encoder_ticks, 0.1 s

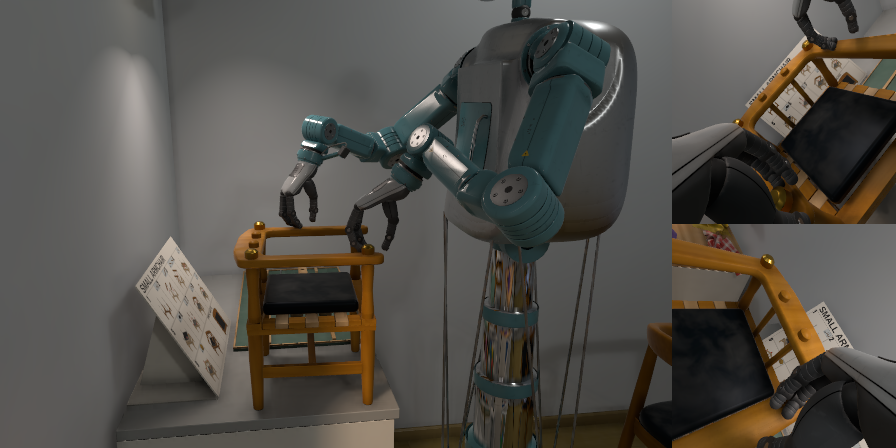R joints 41 28 -45 98 42 -83 15, 466 -141 1105, -19 -10 -98, 85 49 -21, 28, tips 15 25 124, 24 68 125, 6 69 125. L joints 30 36 -64 135 10 -92 62, 332 104 1105, 0 0 -100, -98 18 0, 31, tips 15 -26 125, 24 -68 125, 6 -75 127. Torso joints 551. Base. Camera 493 1166 1387, -8 -97 -22, -100 8 -1
2514,2370,1535,3162,2528,1105,2224,28,15,25,124,24,68,125,6,69,125,2384,2463,1323,3579,2164,999,2750,31,15,-26,125,24,-68,125,6,-75,127,551,0,0,2048

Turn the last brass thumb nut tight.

2511,2363,1524,3139,2524,1106,2218,38,15,25,124,28,87,127,6,69,125,2402,2450,1326,3552,2184,1007,2742,27,15,-25,125,24,-68,126,7,-67,125,549,0,0,2048
